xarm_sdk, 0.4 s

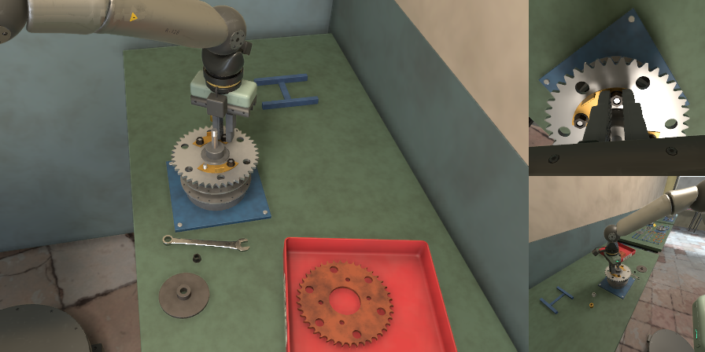R 601 55 121, 0 0 -100, 87 -50 0, 11. Camera 487 -669 777, 18 66 -73, 97 -22 4
arm.set_servo_cartesian([600.7, 54.9, 121.0, 179.9, -0.2, 60.2])
arm.set_gripper_position(85)

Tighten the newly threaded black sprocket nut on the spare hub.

arm.set_servo_cartesian([600.7, 54.9, 121.0, 180.0, -0.3, 11.5])
arm.set_gripper_position(0)
